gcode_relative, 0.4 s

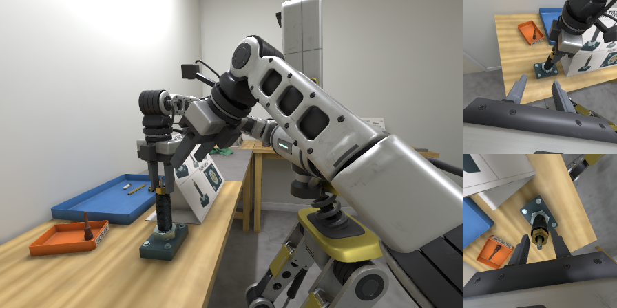R 456 67 168, 0 0 -100, -80 60 0, 42. L 374 201 271, 52 -44 -73, -65 -76 0, 50. Base. Camera 343 614 364, -12 -97 -20, -99 12 0

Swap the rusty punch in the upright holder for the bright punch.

T1 G91 G1 X0.1 Y-0.4 Z-1.1 A-0.1 B0.0 C50.4 S42.1
